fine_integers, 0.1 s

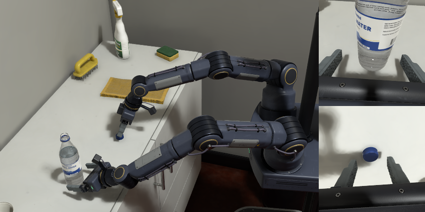R 705 63 42, 40 13 -91, -9 99 10, 55. L 796 343 43, 88 -29 -38, -31 -95 0, 110. Camera 271 1409 1192, 16 -79 -60, -99 -16 -5
70534,6271,4161,-944,27157,1663,5533,79610,34327,4285,24423,-3824,16389,11000

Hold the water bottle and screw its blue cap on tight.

71220,6426,2462,-2337,27289,962,5533,82752,33238,3835,24434,-3804,16410,8100
